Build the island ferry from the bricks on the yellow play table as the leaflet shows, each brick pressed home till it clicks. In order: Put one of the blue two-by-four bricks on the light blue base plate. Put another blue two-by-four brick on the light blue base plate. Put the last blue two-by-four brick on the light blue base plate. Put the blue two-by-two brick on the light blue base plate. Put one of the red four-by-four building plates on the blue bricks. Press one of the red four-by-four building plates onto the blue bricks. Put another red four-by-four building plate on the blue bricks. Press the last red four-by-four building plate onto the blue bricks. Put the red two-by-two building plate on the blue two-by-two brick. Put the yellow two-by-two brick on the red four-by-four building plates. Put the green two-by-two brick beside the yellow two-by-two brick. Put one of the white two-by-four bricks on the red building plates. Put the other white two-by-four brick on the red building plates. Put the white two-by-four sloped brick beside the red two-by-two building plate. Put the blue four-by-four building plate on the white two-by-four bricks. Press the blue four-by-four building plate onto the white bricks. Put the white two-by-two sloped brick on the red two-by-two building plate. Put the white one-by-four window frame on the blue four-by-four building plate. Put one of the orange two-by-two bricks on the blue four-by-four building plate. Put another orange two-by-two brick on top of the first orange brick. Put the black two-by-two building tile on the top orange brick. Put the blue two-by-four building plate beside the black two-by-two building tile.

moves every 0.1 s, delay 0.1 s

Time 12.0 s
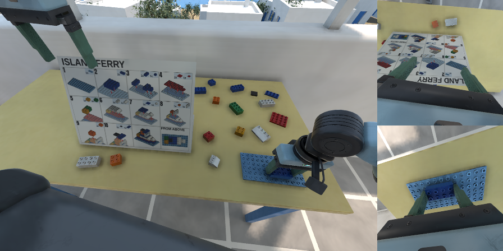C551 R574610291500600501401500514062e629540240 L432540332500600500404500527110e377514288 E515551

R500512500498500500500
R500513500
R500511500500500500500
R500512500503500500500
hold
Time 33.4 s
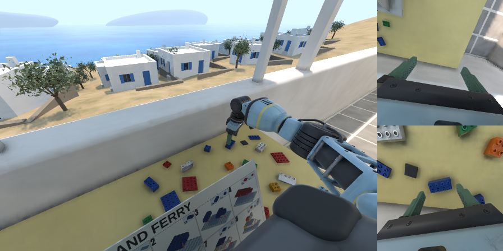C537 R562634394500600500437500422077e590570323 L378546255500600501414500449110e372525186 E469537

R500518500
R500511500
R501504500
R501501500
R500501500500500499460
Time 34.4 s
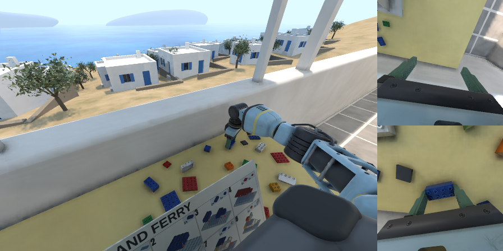C537 R562641394501600500437500423062e588572323 L378546255500600501414500449110e372525186 E469537

R502458498500499500500e516481500
R512463489500495500500
R523481478500490500500
R533495470499487501500
R538500465499484501500
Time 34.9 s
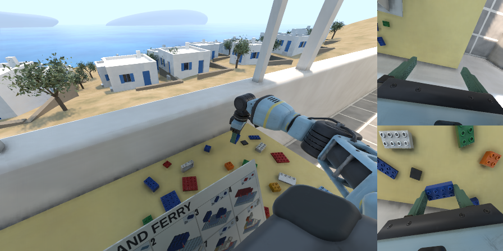C537 R569626388501600501445501416062e605565317 L378545255500600501414500449110e372525186 E469537

R541503461499483501500
R541503461500483500500
R541502461500483500500
R541502461499483500500
R541503462499483500500
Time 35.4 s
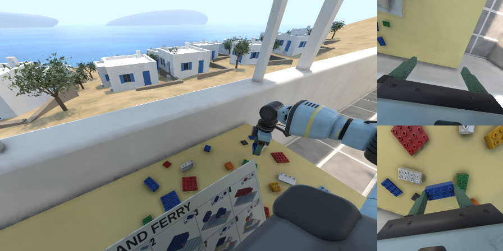C537 R590627367501600501474501404062e627551300 L378545255500600501414500449110e372525186 E469537

R541503462500483500500
R541502462500483500500e518462469
R542501462500483500500e514466470
R541501462500483500500
R541502461499483500500
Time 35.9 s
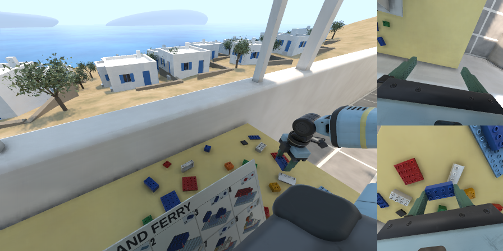C537 R612628346500600501505501400062e636531283 L378546255500600501414500449110e372525186 E469537

R541502462499483500500
R541502462500483500500
R541502462500483500500
R540502463500484500500e505487471
R533501469500486499500
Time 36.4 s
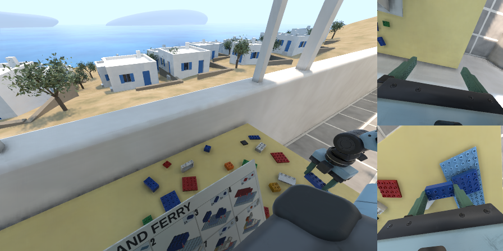C537 R633629325500600500536500407062e639520269 L378546255500600501414500449110e372525186 E469537

R525501477500489499500
R513501488
hold
hold
R500500500
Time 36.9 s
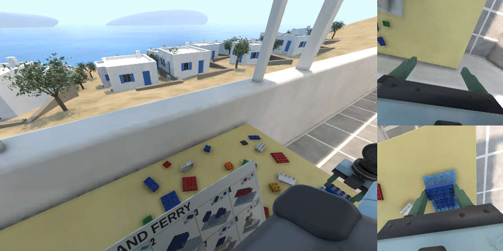C537 R642629317500600500547500412062e639518264 L378546255500600501414500449110e372525186 E469537

R500501500500499500500
R501507500
R501513500499499500500
R500516499
R499516499500499500500
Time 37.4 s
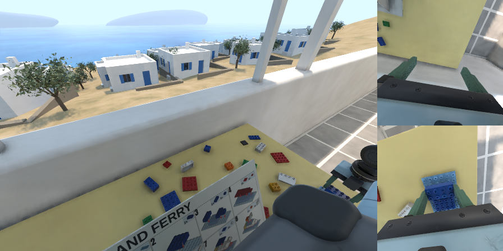C537 R642633317500600499549499413062e639521267 L378546255500600501414500449110e372525186 E469537

R499512498
R498507499
R498502500
R498501501
R499501502
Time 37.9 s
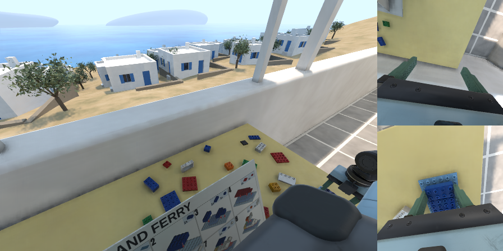C537 R642637316500600500549500413062e640523269 L378546255500600501414500449110e372525186 E469537

R500501503
hold
R501500501
R501503500
R501506499
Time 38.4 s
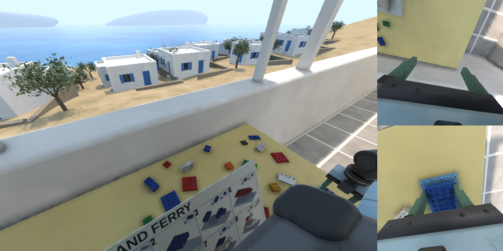C537 R642637317500600500549500413062e640523269 L378546255500600501414500449110e372525186 E469537

R501508499
R501510499
R500511499500500499500
R500512499
R501511498499500501500
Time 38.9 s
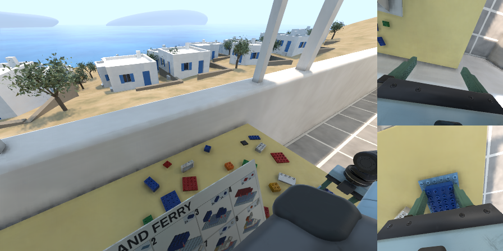C537 R642638317501600500549500413062e640523270 L378546255500600501414501449110e372525186 E469537

R501511499498500503500
hold
hold
hold
R501506498
R501501498499500501510
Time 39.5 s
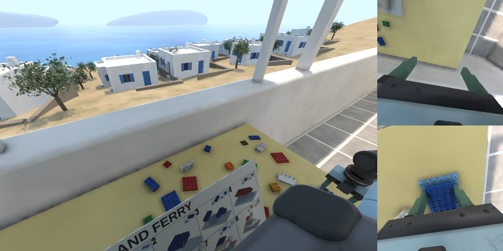C537 R642638317499600499549500413062e640524270 L378546255500600501414501449110e372525187 E469537

R501500498499500501509
hold
R499500500
R499497500
R500481500
